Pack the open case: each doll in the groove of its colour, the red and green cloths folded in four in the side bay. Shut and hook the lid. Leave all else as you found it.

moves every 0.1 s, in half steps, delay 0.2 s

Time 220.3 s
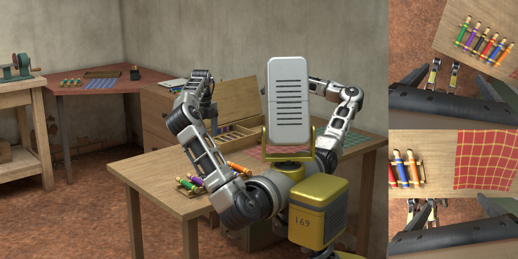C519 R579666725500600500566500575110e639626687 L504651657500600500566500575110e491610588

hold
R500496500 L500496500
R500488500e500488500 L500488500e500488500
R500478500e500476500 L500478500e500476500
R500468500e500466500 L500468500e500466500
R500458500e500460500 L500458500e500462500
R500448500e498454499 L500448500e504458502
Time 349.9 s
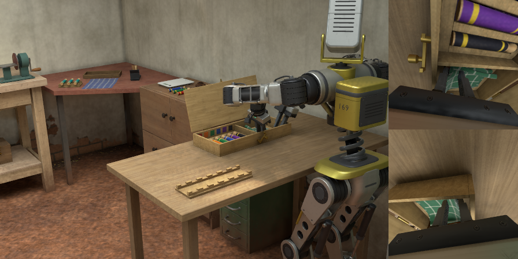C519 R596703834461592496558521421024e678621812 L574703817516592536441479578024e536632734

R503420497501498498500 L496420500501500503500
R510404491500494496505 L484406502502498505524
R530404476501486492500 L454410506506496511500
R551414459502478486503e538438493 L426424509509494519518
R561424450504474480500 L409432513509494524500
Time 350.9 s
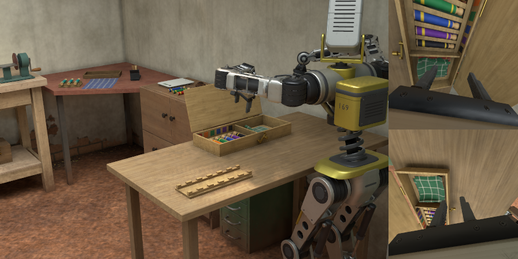C519 R613666820479597493579513440032e693598809 L548668820491588546444457571072e528612728

R566466448507476484500e539474480 L400436513512492527500
R565472450507478484500 L403438512512492527500
R553478458506482487500 L417448510512494523500
R540484467504486491500 L438460508507494518500
R523492482502490495500 L463476504504496511500
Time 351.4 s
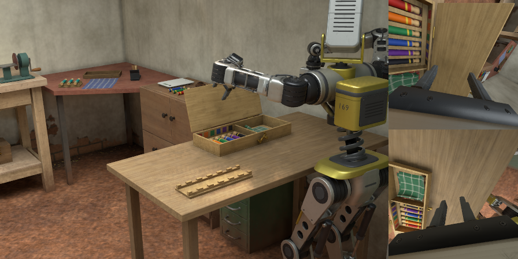C519 R629656807494600497591504458032e705591804 L523652824468578554452438562072e525606723

R510498491 L486490503502498505500
R503500497 L496498500
R500500500501500498500
hold
R500500500
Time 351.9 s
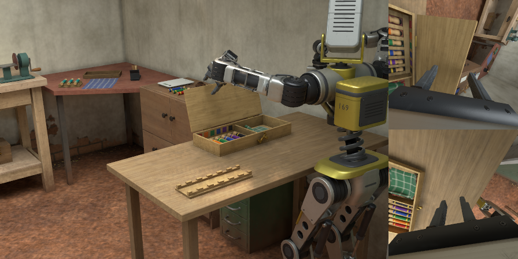C519 R636653801499600500594501467032e709591802 L512645825457571556458429557072e525604723

hold
hold
L491516511
L482532521500500500497
L479540528
L482538525500500500494
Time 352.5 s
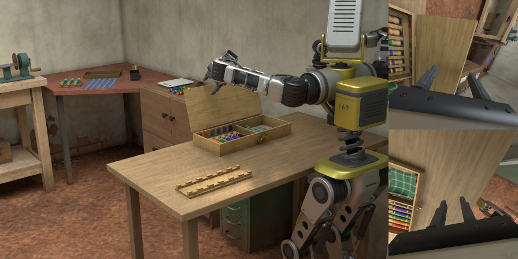C519 R637653801500600500594500467032e708590802 L511646826457571556458429557072e525605723

L496522505
L513506480500502500494e488490484
L528496460
L538496449498500499494
L544486440
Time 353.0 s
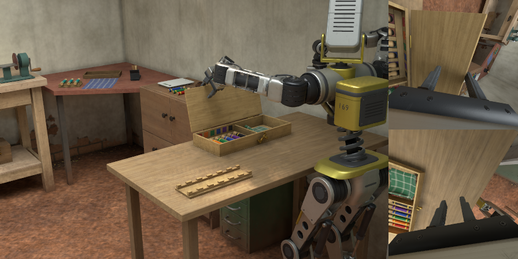C519 R637653801500600500594500467032e708590802 L508652830457570557458429556058e526607726

L549480432498500499494
L554496427500500500493
L554522427
L552542431
L549554434
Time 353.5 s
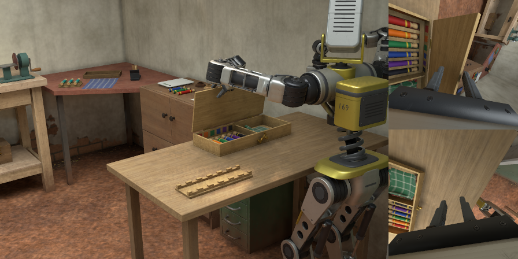C519 R637653801500600500594500467032e708591802 L521649812458570557458429557045e519604713

L544564440e490518483
L538570447
L535576454
L530582461
L525578467
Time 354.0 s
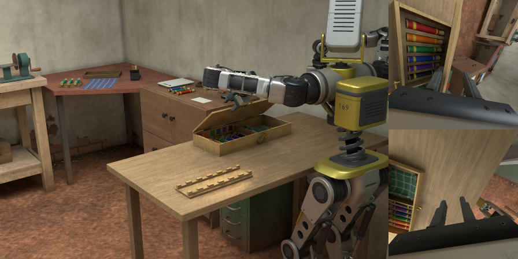C519 R636653801500600500594500467032e708590802 L533662797458570557458429556045e516609707

L520570474
L515556480
L512544483
L510530487e501512503
L509520489e502504505
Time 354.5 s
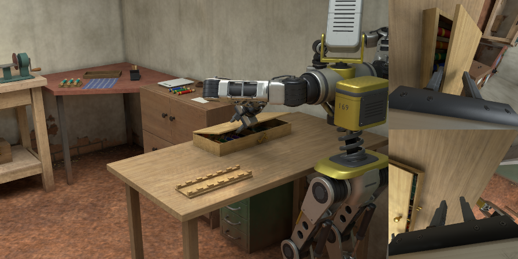C519 R636653801500600500594500467032e708590802 L540684787457570557458429556045e516620708

L508514491
L508510491
L507508490
L507506490
hold
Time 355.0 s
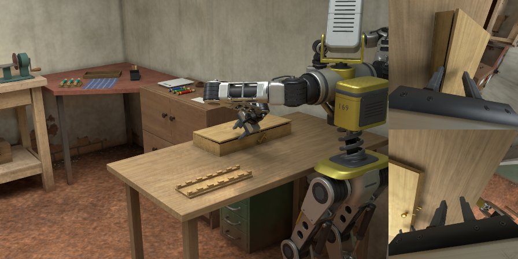C519 R636653801500600500594500467032e708591802 L542690784458570557458429557045e516623709

L502502496
hold
hold
L514488484
L528476471496504498496
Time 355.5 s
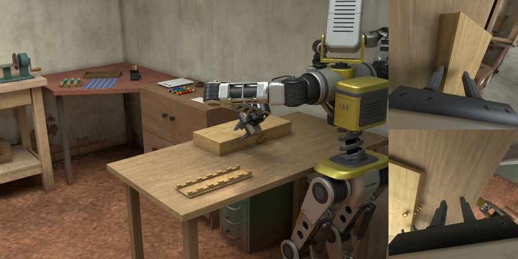C519 R636653801500600500594500467032e708591802 L543691782458570557458429557045e516623708

L543470477487520494500
L553474493474536491494
L555480509464548487500
L553486519463554486497
L549490522462556488500
